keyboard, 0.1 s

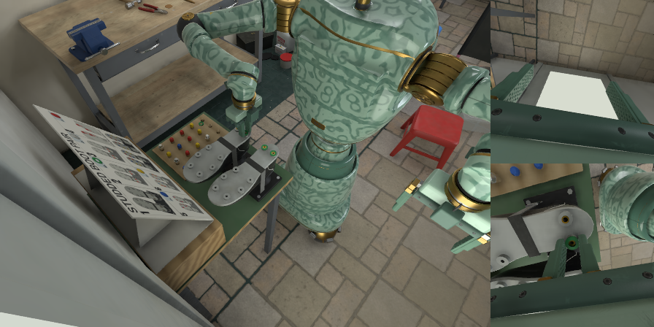R -17 681 611, 0 100 0, 69 0 72, 20. L 343 523 216, 0 100 0, 69 0 -73, 110. Base. Camera 830, -2 82 58, 100 2 0

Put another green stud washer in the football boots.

R> d1 f1 x9
